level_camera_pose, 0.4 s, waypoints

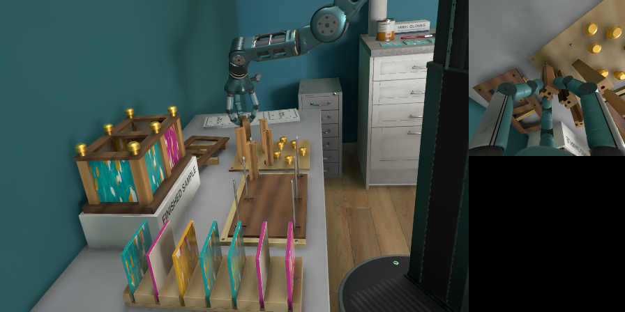R -19 412 1232, -1 100 0, 24 0 -97, 22, tips 0 -16 151, 18 11 152, -18 10 152. Base. Camera 525, -4 40 91, 99 11 0
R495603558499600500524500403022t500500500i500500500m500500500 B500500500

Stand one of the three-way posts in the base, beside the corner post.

R492591555476597491491489401007t500504498i491496496m508497497
